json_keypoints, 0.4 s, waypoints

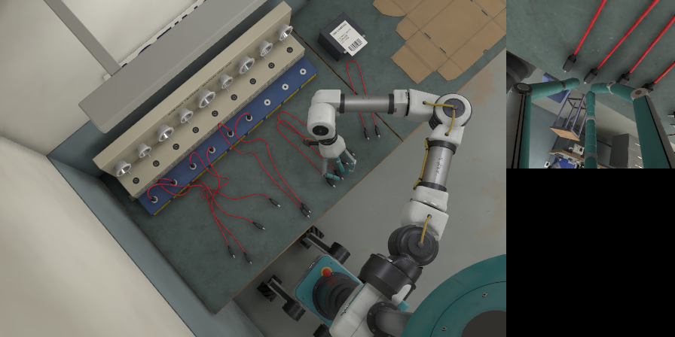R 319 -324 33, -52 5 -85, -8 -100 0, 14, tips 0 -27 200, 6 3 200, -6 4 200. Base. Camera 381 68 1525, 12 -13 -98, -76 -64 0
{"arm": {"points": [381.7, -329.6, 134.6, 320.4, -306.9, 32.6, 317.5, -341.0, 32.5], "thumb": [0.0, -26.6, 199.6], "index": [6.0, 3.4, 199.5], "middle": [-5.9, 3.7, 199.6]}, "base": [0.0, 0.0, 0.000]}

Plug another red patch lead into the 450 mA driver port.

{"arm": {"points": [392.1, -330.4, 115.0, 329.9, -308.4, 13.4, 327.1, -342.0, 13.4], "thumb": [0.0, -26.0, 199.3], "index": [5.7, 4.0, 199.7], "middle": [-5.8, 3.1, 199.2]}}
